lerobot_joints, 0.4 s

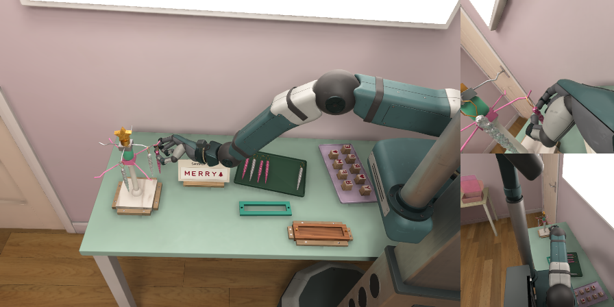R joints -79 81 66 -42 81, 176 786 131, -44 85 -30, 89 45 -4, 6, tips 18 32 108, 18 61 108, 7 44 65. Torso joints 740. Base. Camera -490 537 872, 69 2 -72, 9 -99 6
{"j1.pos": -79.1, "j2.pos": 80.8, "j3.pos": 66.3, "j4.pos": -42.1, "j5.pos": 81.2, "grip.pos": 6, "thumb_x.pos": 17.7, "thumb_y.pos": 31.5, "thumb_z.pos": 107.5, "index_x.pos": 18.4, "index_y.pos": 60.6, "index_z.pos": 107.8, "middle_x.pos": 6.8, "middle_y.pos": 43.7, "middle_z.pos": 65.2, "t1.pos": 739.7, "forward.pos": 0.0, "left.pos": 0.0, "turn_left.pos": 0.0}

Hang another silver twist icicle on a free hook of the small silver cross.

{"j1.pos": -78.9, "j2.pos": 80.2, "j3.pos": 67.3, "j4.pos": -42.5, "j5.pos": 81.1, "grip.pos": 7, "thumb_x.pos": 17.7, "thumb_y.pos": 31.8, "thumb_z.pos": 106.7, "index_x.pos": 18.4, "index_y.pos": 61.4, "index_z.pos": 107.9, "middle_x.pos": 5.8, "middle_y.pos": 43.6, "middle_z.pos": 72.7, "t1.pos": 739.7, "forward.pos": -0.1, "left.pos": 0.0, "turn_left.pos": 0.0}
